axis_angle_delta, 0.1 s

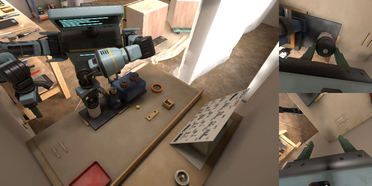R 522 -254 233, 1 0 -100, 98 19 0, 83. L 454 -34 157, 1 0 -100, 58 -81 0, 59. Base. Camera 1036 79 835, -65 17 -74, 20 98 5

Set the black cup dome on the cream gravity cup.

right position: 0.0 0.0 0.0; rotation: -0.22 0.79 0.58 0.2
left position: 0.0 0.0 -0.5; gripper: 5.7
base: 0.0 0.0 0.0
